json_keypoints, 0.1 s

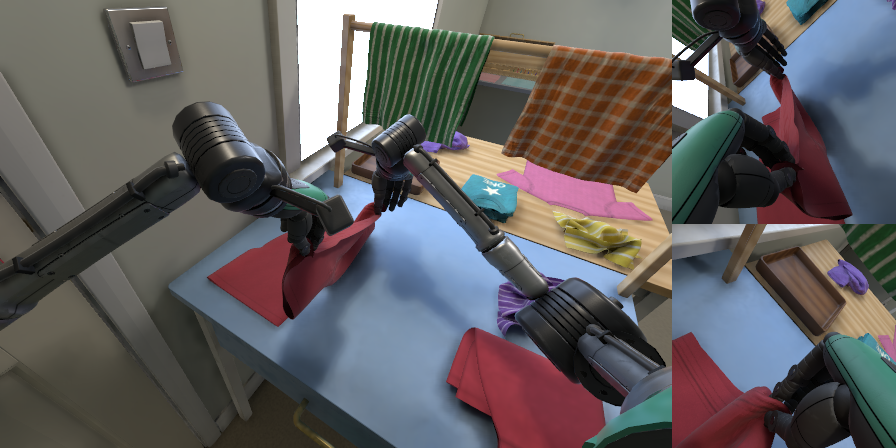R 610 -321 901, 0 0 -100, 82 -57 0, 0, tips 16 29 123, 21 45 124, 4 43 123, -12 47 122, -28 49 109. L 453 -107 974, 6 3 -100, -63 77 -1, 0, tips 16 -49 122, 21 -64 125, 5 -61 127, -13 -55 122, -28 -57 109. Base. Head -20 32. Camera 151 -31 1281, 71 -29 -64, -34 -94 5
{"right": {"points": [609.8, -321.1, 1020.7, 602.2, -315.0, 900.7, 618.6, -326.4, 900.7], "thumb": [16.0, 29.0, 123.4], "index": [20.8, 44.6, 123.6], "middle": [3.8, 43.3, 123.2], "ring": [-12.4, 46.7, 122.0], "little": [-28.0, 49.1, 109.1]}, "left": {"points": [445.9, -111.4, 1093.7, 446.7, -99.5, 973.9, 459.4, -115.0, 974.1], "thumb": [15.7, -49.5, 122.4], "index": [20.7, -63.8, 125.0], "middle": [4.6, -61.5, 126.5], "ring": [-12.7, -55.4, 121.8], "little": [-27.7, -57.1, 109.2]}, "base": [0.0, 0.0, 0.000], "head": [-0.351, 0.551]}

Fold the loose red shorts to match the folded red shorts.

{"right": {"points": [609.4, -323.0, 1021.0, 601.8, -317.2, 900.9, 618.2, -328.6, 901.0], "thumb": [19.8, 67.9, 105.2], "index": [17.9, 25.4, 112.6], "middle": [5.2, 35.5, 117.9], "ring": [-12.4, 46.6, 122.0], "little": [-27.8, 49.6, 109.1]}, "left": {"points": [444.2, -111.3, 1095.5, 444.7, -99.1, 975.7, 457.4, -114.6, 975.8], "thumb": [20.6, -82.2, 100.4], "index": [19.9, -42.1, 116.4], "middle": [4.6, -46.6, 119.9], "little": [-27.6, -57.1, 109.2]}, "base": [-0.2, -0.1, 0.000]}
